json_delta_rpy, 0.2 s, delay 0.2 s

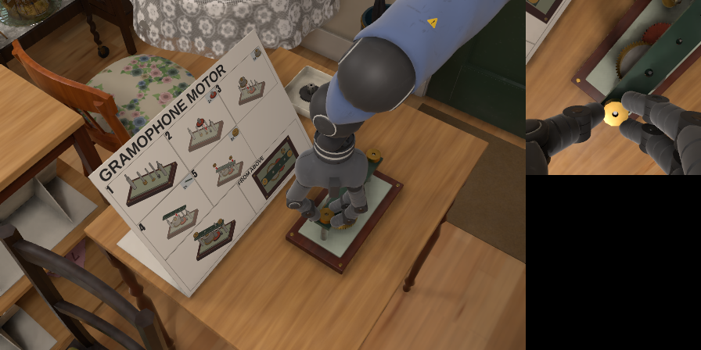R 623 36 117, 0 0 -100, -72 -70 0, 15, tips 0 -20 176, 15 18 178, -15 17 178. Base. Camera 361 431 882, 42 -40 -81, -73 -69 -4

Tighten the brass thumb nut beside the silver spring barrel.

{"arm": {"position": {"x": 0.5, "y": -0.4, "z": -0.4}, "rotation": {"roll": -0.1, "pitch": 0.0, "yaw": -21.5}, "grip": 0.00}}
